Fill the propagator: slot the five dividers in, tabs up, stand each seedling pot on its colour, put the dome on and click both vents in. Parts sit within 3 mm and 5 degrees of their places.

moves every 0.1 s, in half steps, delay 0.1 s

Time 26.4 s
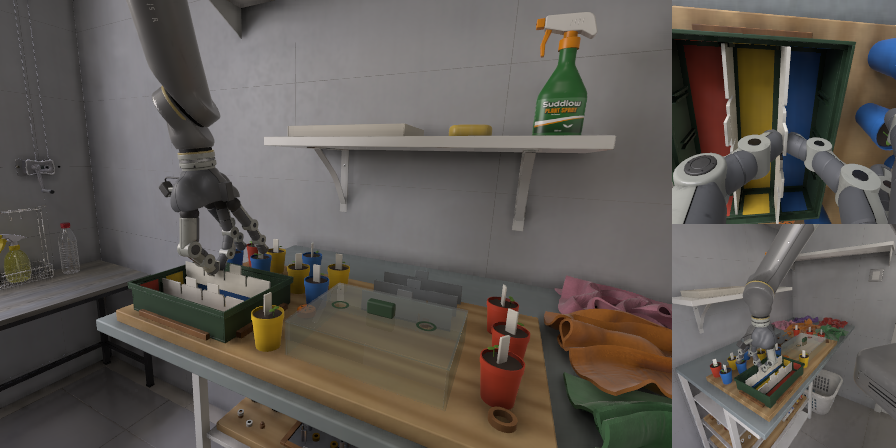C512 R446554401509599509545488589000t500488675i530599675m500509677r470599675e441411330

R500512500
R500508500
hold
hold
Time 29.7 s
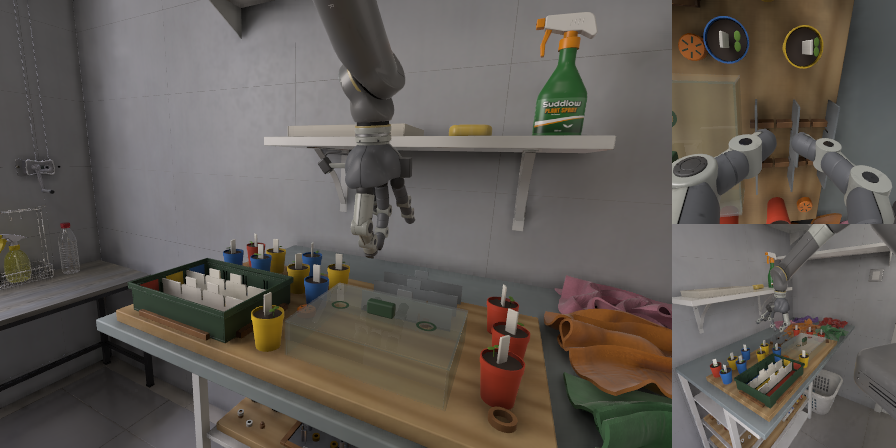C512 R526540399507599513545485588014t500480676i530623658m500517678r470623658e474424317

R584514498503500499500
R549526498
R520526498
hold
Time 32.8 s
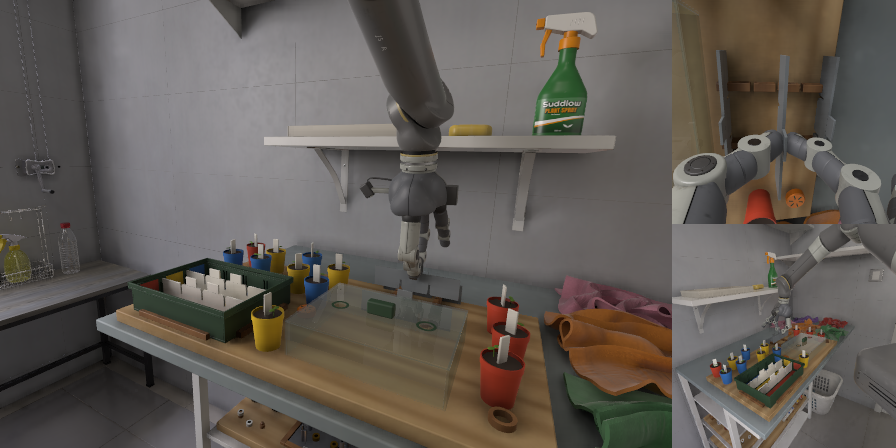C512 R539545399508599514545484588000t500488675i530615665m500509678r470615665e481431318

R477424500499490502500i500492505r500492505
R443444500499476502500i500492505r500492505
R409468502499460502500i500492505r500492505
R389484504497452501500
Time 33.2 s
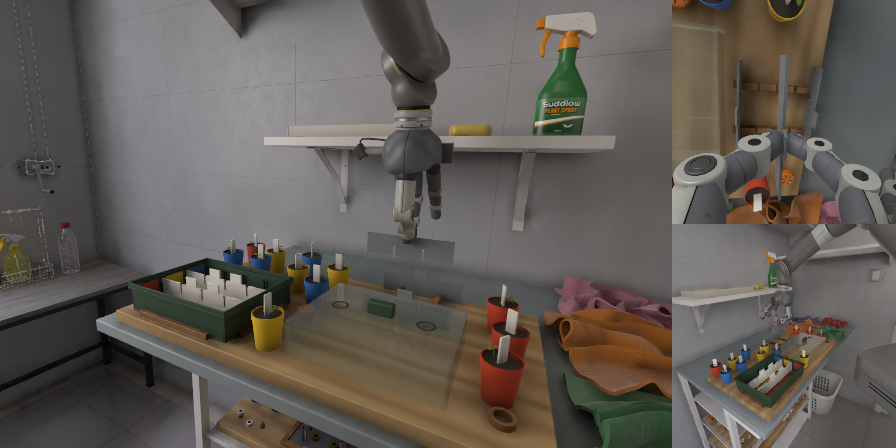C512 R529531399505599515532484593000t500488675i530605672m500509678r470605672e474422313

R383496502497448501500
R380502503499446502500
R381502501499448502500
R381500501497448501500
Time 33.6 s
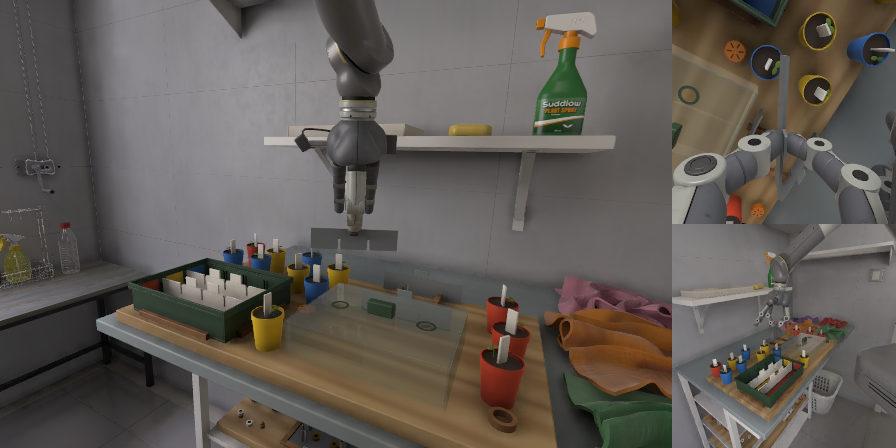C512 R503530399499599515493485599000t500488675i530600674m500509678r470600674e467414309

R380500503497448501500e479482492
R382500504499448502500
R383500502499448502500
R380500503497448501500
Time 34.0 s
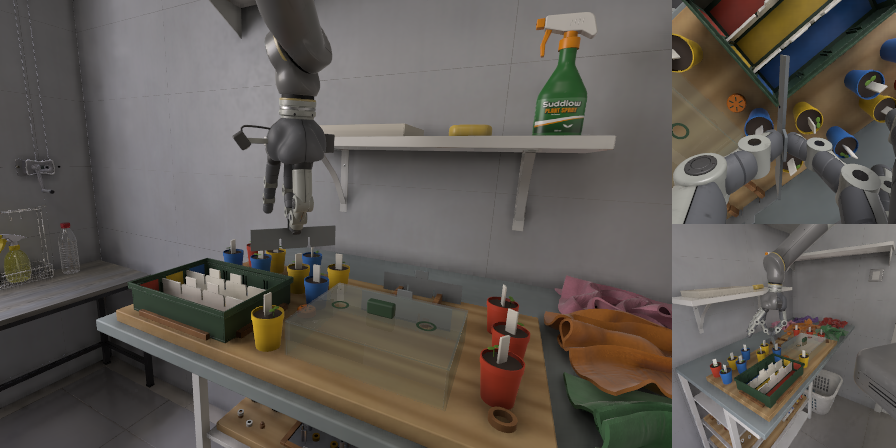C512 R477530399495599512454487588000t500488675i530600675m500509678r470600675e461410308

R379500504497448501500
R382500504499448502500
R386504502500448500500
R403524500500456500500
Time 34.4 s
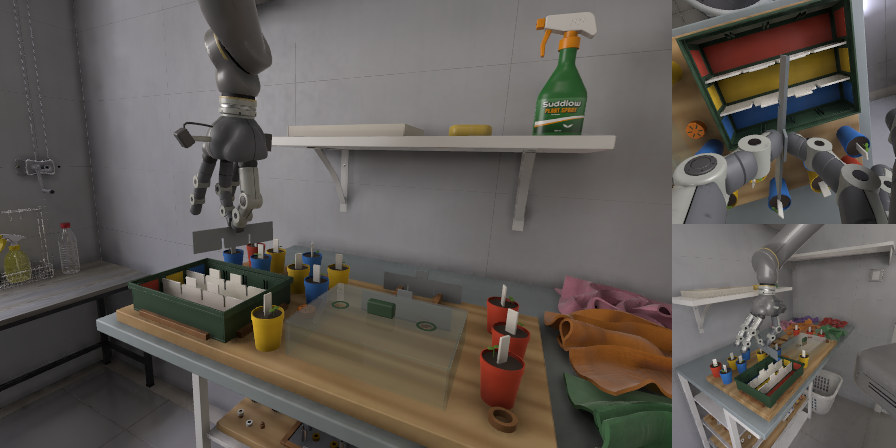C512 R450530399491599508423488563000t500488675i530600675m500509678r470600675e456409311

R423546502499468502500
R458552502499482502500
R486544500
R497524498
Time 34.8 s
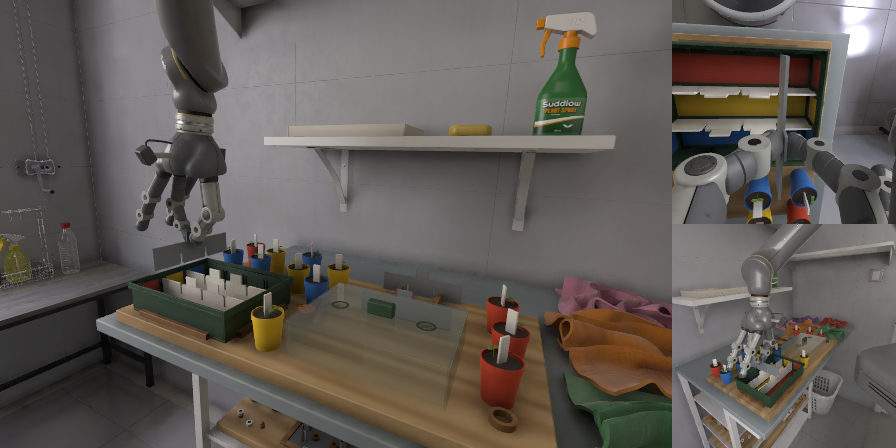C512 R436540399490599505411488545000t500488675i530600675m500509678r470600675e458413318

R501506498502500501500
R500500500
R500500500
hold
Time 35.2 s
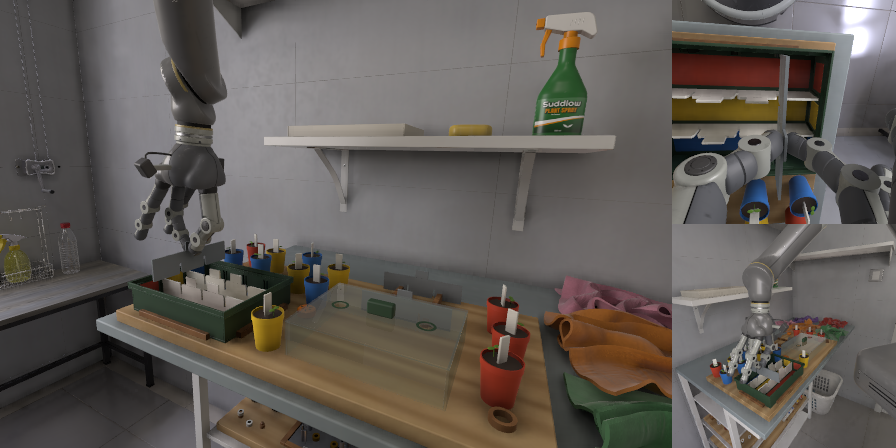C512 R435542399489599506412488545000t500488675i530600675m500509678r470600675e459413318

R503508502497500505500
R503518502495500508500
R503522502
R501516503
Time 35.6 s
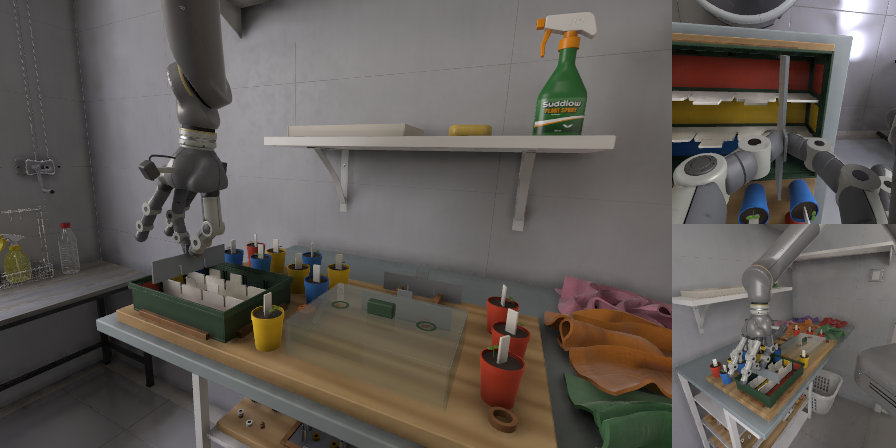C512 R436545400485599503412486545000t500488675i530600675m500509678r470600675e462416321

R501510503
R502508504
R502508504
R500510500
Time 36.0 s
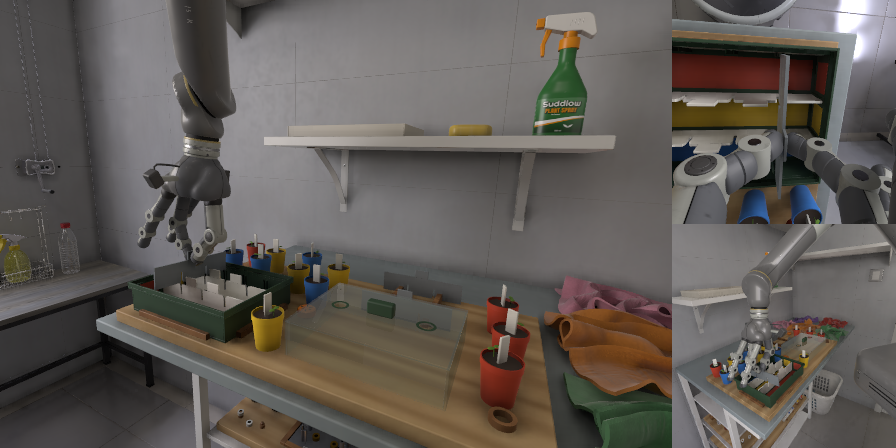C512 R436547400485599503412486545000t500488675i530600675m500509678r470600675e463418322

R498514496505500496500
R497518493509500494500
R498524496507500497500
R498528499
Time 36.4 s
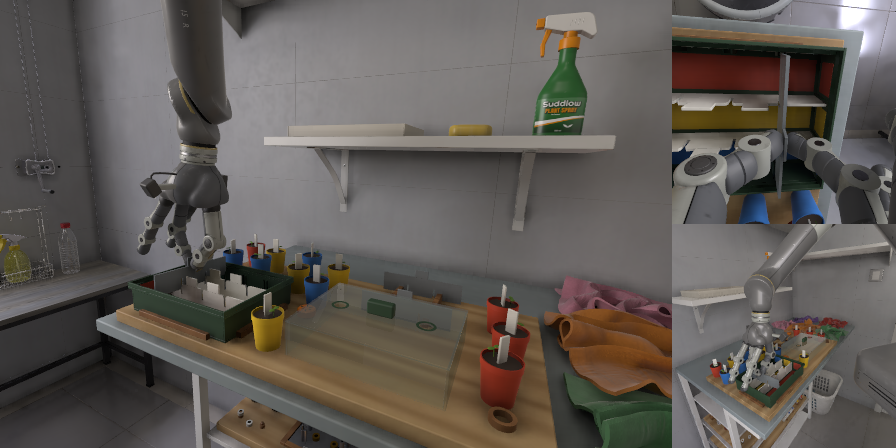C512 R436551399488599507412486545000t500488675i530600675m500509678r470600675e462417323

R501526498
R501520498
R498512499
R500508500
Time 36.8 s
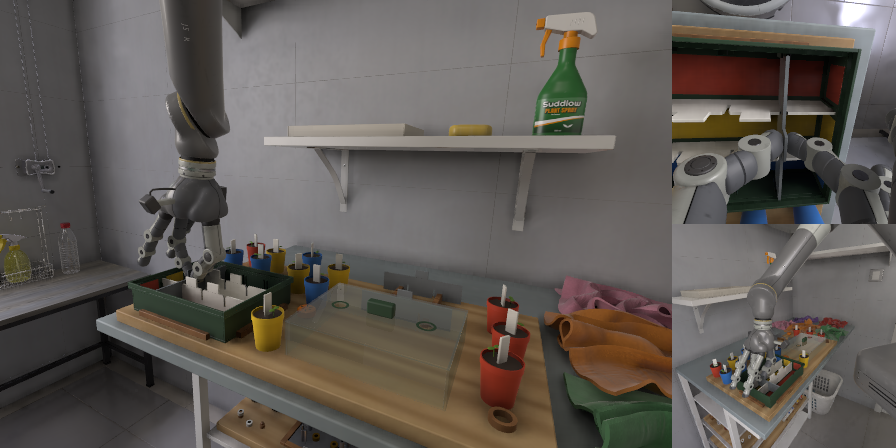C512 R436556399488599507412486545000t500488675i530600675m500509678r470600675e463419325

hold
hold
hold
Rt500506497m500490496
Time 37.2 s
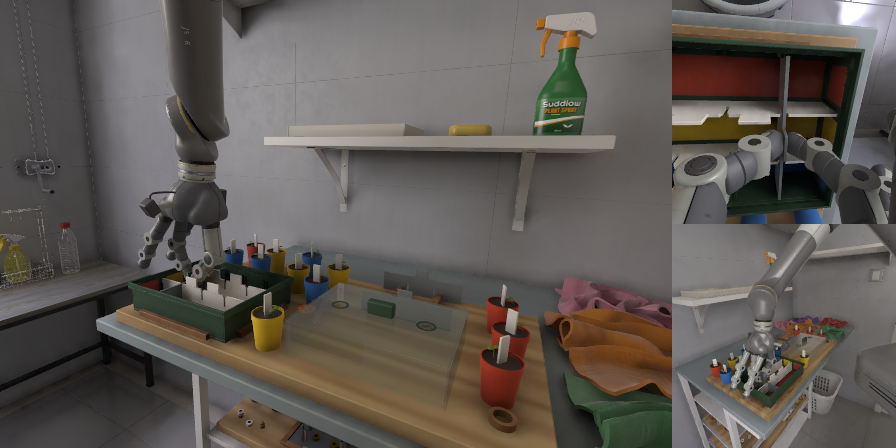C512 R436556399488599508412486545000t500488675i530600675m500510678r470600675e463419325

Rt500499500m500499500
Rt500498500m500501500
Rt500497500m500503500
Rt500497500m500503500
Rt500494500i500507496m500506500r500507496
Ri500514491r500514491
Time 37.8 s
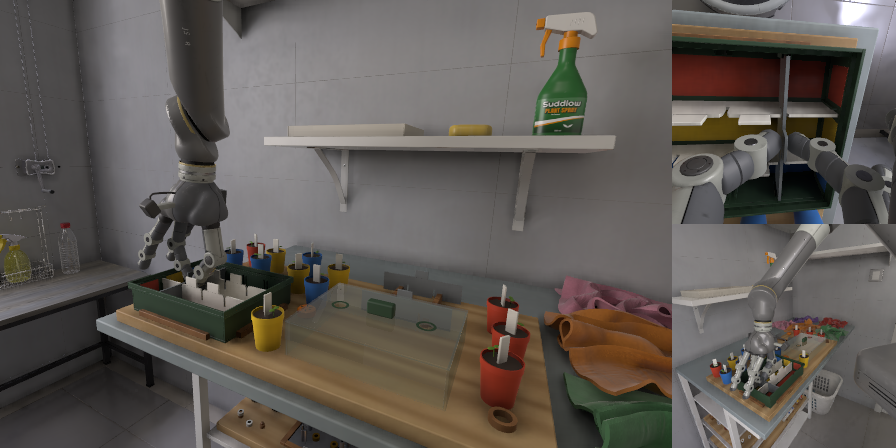C512 R436557399488599508412486545006t500484675i530601674m500513678r470601674e463419325

Ri500518488r500518488
Ri500516488r500516488
Ri500511491m500501500r500511491
R500488500
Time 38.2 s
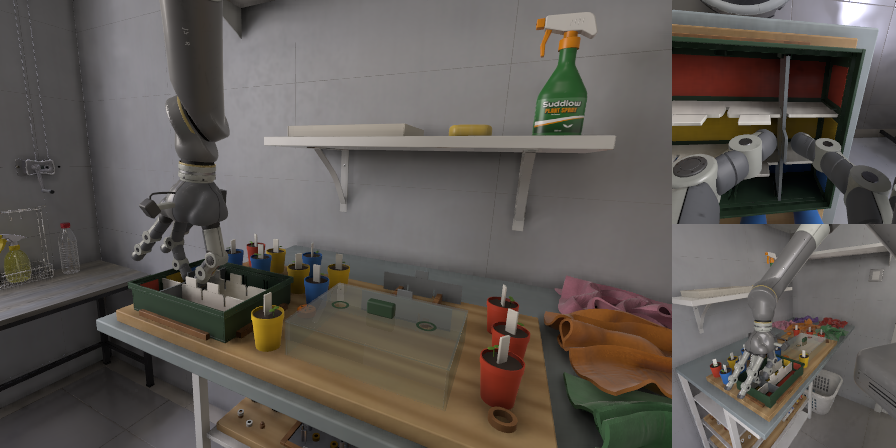C512 R436557399488599508412486545013t500481675i530619662m500517678r470619662e463419325

R500464500i500505496r500505496
R504442500500502500500
R512426500500506500500i500504496r500504496e490472456
R540436504502516501500
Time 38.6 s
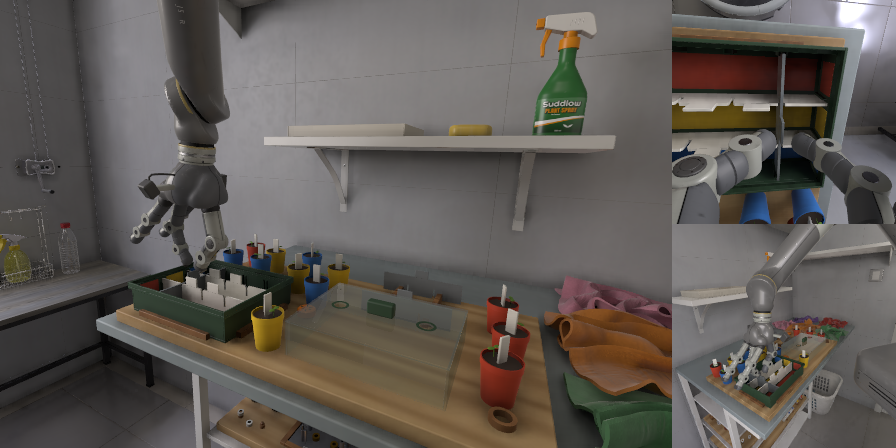C512 R437545400488599508413486546014t500480675i530623658m500517678r470623658e461414318

R583462507502534504500
R611484511501546506500
R623496511501550506500
R625500512502550504500
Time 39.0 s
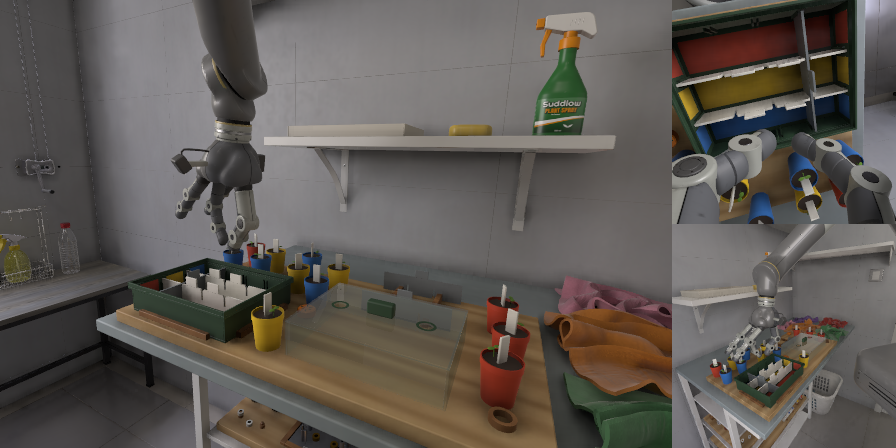C512 R459539402488598513432482571014t500480675i530624657m500517678r470624657e465414312

R625500512503550502500
R625500512504552500500
R624500509506552501500
R623500511506550501500
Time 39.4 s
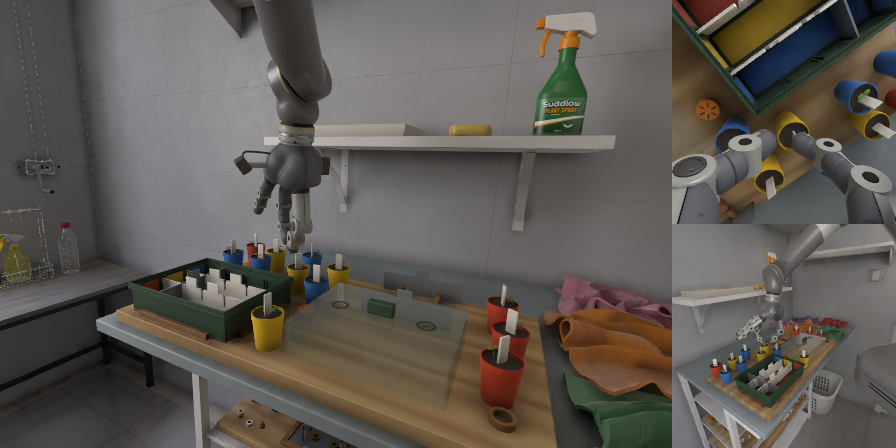C512 R487539405492598520465479591014t500480675i530624657m500517678r470624657e471418311

R623500511504550500500
R622500513506550499500
R622500513506550499500
R623498511507550497500
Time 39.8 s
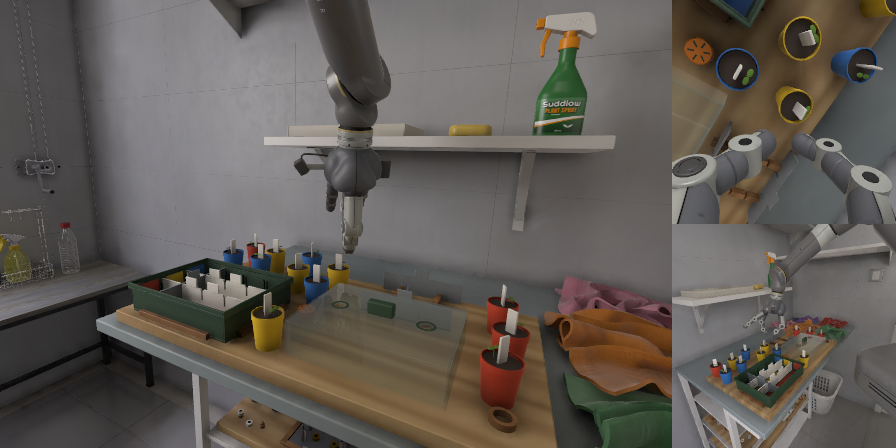C512 R515540409500597525503475597014t500480675i530624657m500517678r470624657e476424314

R622500513507550497500
R615508513505548496500
R603524513505544496500e526546530
R574536511504532498500
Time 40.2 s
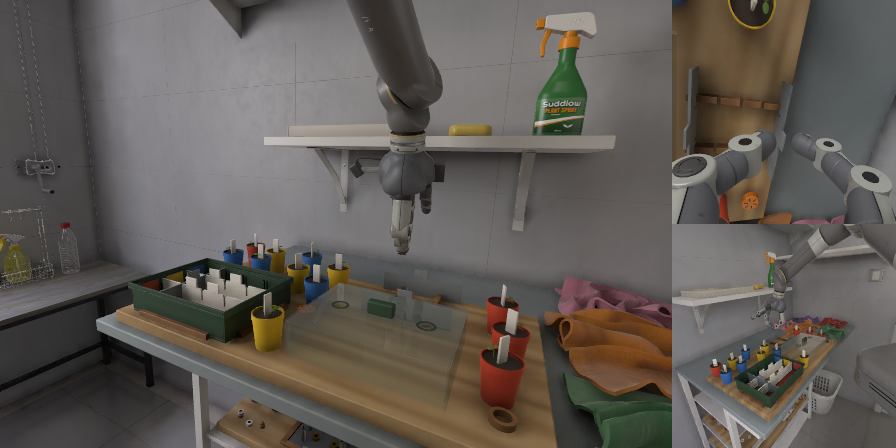C512 R540542411510596526538472588014t500480675i530624657m500517678r470624657e482433320

R535544505502514497500
R508534503502504497500
R497516501
hold
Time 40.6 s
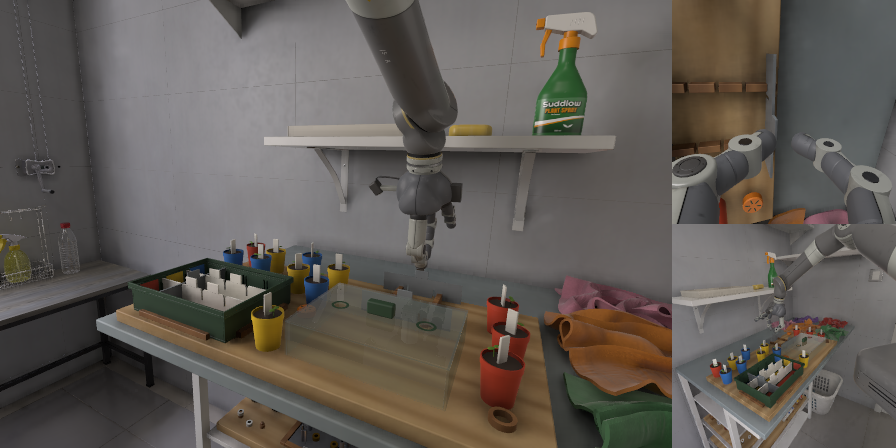C512 R545549412513596526544471585014t500480675i530624657m500517678r470624657e484438323

hold
hold
R500500500
R500504500
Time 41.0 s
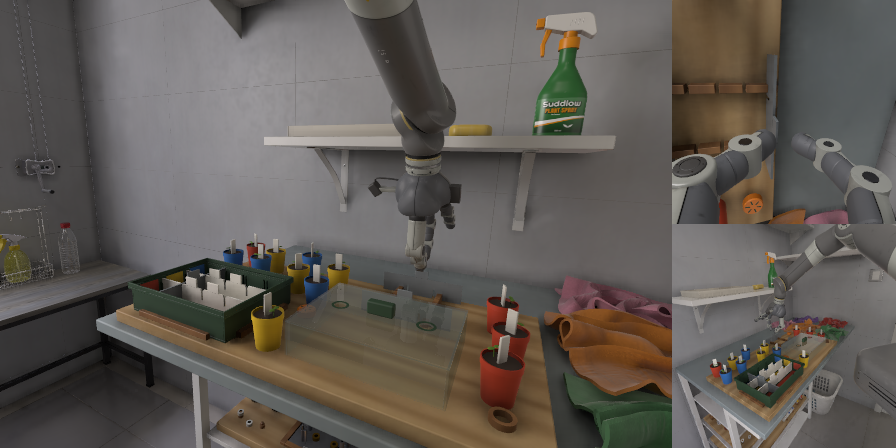C512 R545549412513596526543471585014t500480675i530624657m500517678r470624657e484438323

R500520500
R500536500
R500538500
R500528500
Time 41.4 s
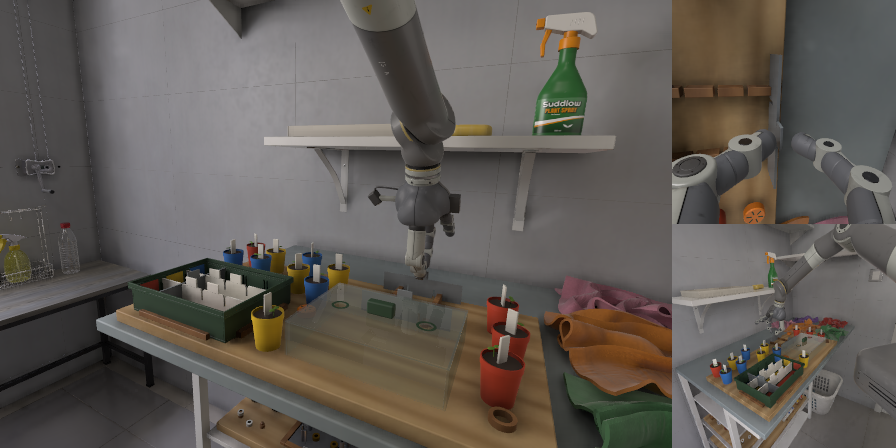C512 R545555412513596526544471585014t500480675i530624657m500517678r470624657e486441324

R498514499
hold
hold
hold
R502500501t500503500m500496500
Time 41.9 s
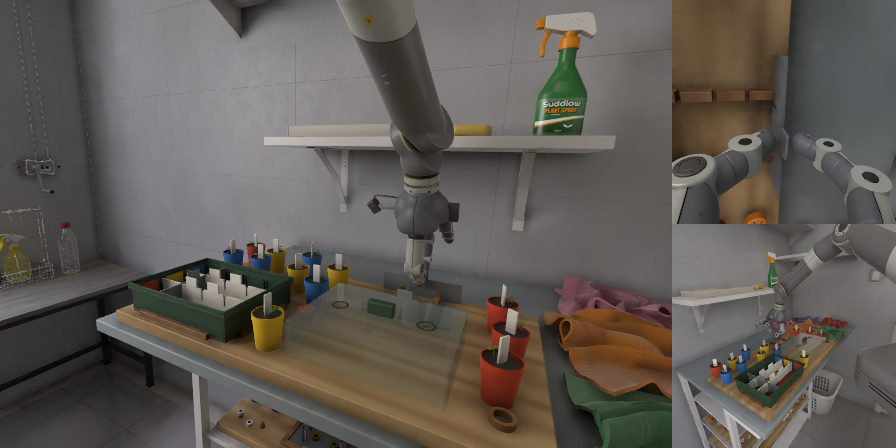C512 R545557412513596526543471585014t500480675i530624657m500517678r470624657e486442324

R502502501t500504500m500495500
R500502500m500495500
Rt500504500m500495500
Rt500504500m500495500
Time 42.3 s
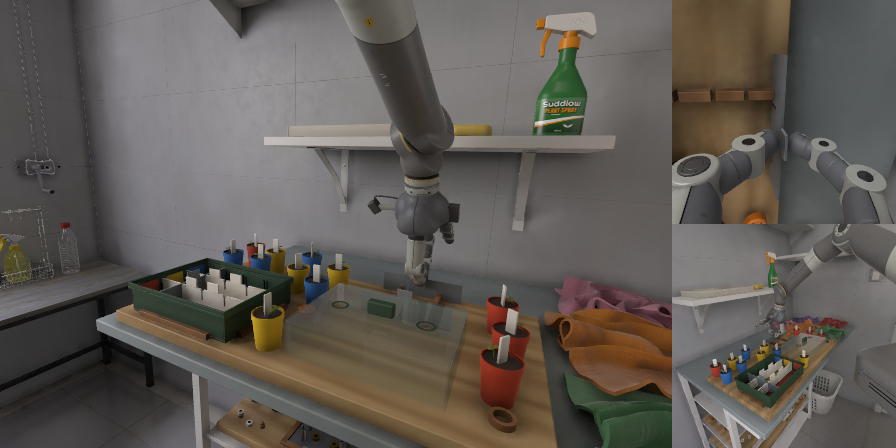C512 R545557412513596526543471585005t500484675i530624657m500512678r470624657e486442324

Rt500504500m500495500
R500496500t500501501m500496500
R500490500t500503498i500498502m500493496r500498502
R500472500t500509496i500494505m500485493r500494505
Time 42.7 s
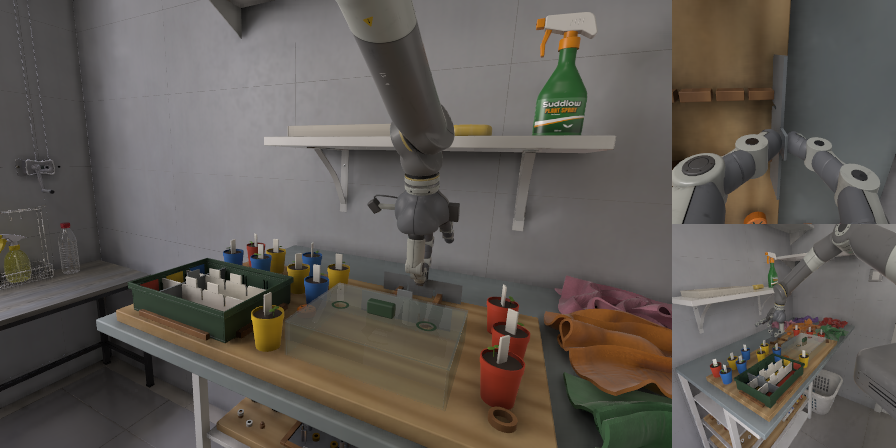C512 R545556412513596526543471585000t500486676i530624657m500509679r470624657e486441324

R500450500t500513494i500493506m500481490r500493506
R498430499i500492506r500492506
R497420498497498501500t500513494i500492506m500482491r500492506
R485418498497492501500i500492506r500492506
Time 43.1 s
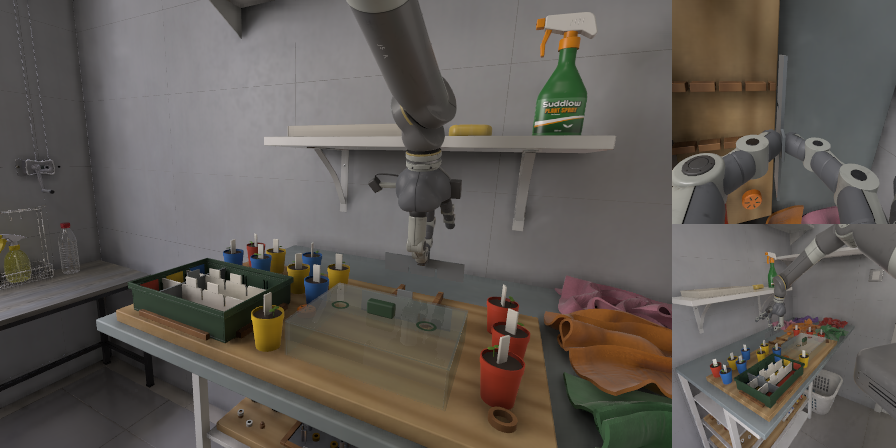C512 R545542412513596526543471586000t500487675i530615664m500507677r470615664e482435322

R465422495499484502500i500492505r500492505
R431448485497468501500i500492505r500492505
R397476480494452501500i500492505r500492505
R379494478493444503500i500492505r500492505
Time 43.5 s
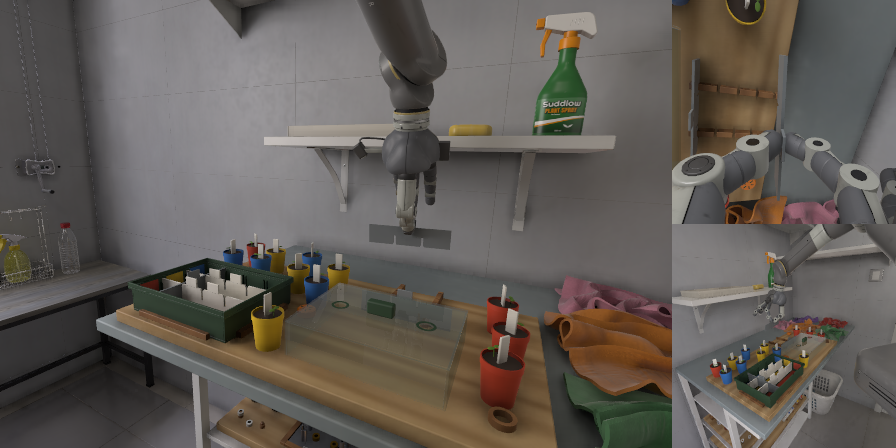C512 R530530409507596526521473594000t500487675i530606671m500507677r470606671e476424315

R376498479493442503500i500492504r500492504e481468462
R375500478493442503500
R375502478494442501500i500495502r500495502
R373502480494442501500
